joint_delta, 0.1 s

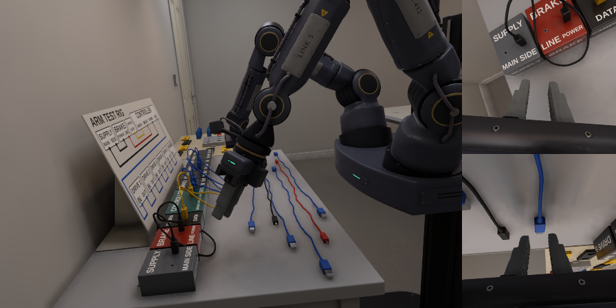R joints -12 57 -43 97 -55 30 -53, 470 -466 46, 1 -67 -75, 100 0 0, 24. L joints -18 35 -31 112 -19 4 -23, 534 267 118, 50 5 -86, -45 -84 -31, 24. Torso joints 536. Base. Camera 505 812 371, 0 -97 -25, -99 2 -10

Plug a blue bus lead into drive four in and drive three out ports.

L388545449467466632491500 B500500500
